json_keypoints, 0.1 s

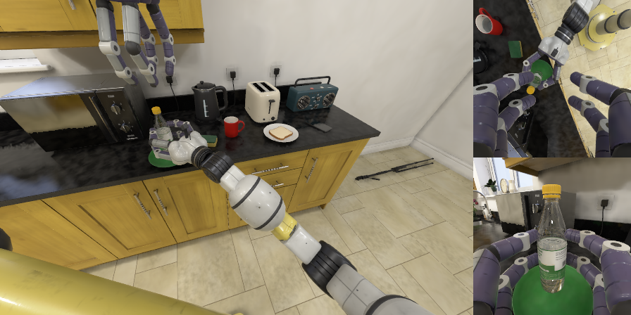R 701 462 1046, 47 88 0, 88 -47 0, 51, tips 30 -38 234, 29 38 234, -29 38 234, -29 -38 234. L 620 369 1319, 0 0 -100, -100 -9 0, 75, tips 29 50 234, 29 -50 234, -29 -51 234, -29 50 234. Camera 153 18 1449, 74 15 -66, 20 -98 0
{"right": {"points": [645.1, 355.7, 1045.8, 669.8, 478.4, 1045.6, 732.5, 445.3, 1045.6], "thumb": [29.6, -38.0, 233.8], "index": [29.5, 38.5, 233.7], "middle": [-29.5, 38.2, 233.7], "ring": [-29.5, -38.4, 233.9]}, "left": {"points": [619.7, 369.6, 1439.0, 573.0, 365.1, 1318.9, 667.3, 373.3, 1319.2], "thumb": [29.3, 49.8, 234.0], "index": [29.5, -50.5, 234.2], "middle": [-29.5, -50.6, 234.5], "ring": [-29.5, 50.3, 234.4]}}

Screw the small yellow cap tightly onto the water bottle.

{"right": {"points": [642.9, 360.1, 1042.8, 673.8, 479.4, 1042.3, 723.6, 453.3, 1042.3], "thumb": [29.6, -17.3, 227.1], "index": [29.5, 10.6, 224.8], "middle": [-29.5, 10.4, 224.8], "ring": [-29.5, -10.6, 225.0]}, "left": {"points": [619.6, 369.1, 1438.8, 572.4, 364.8, 1318.7, 667.2, 372.9, 1318.9], "thumb": [29.3, 50.0, 234.4], "index": [29.5, -51.1, 234.3], "middle": [-29.5, -50.2, 234.4], "ring": [-29.5, 50.0, 234.3]}}
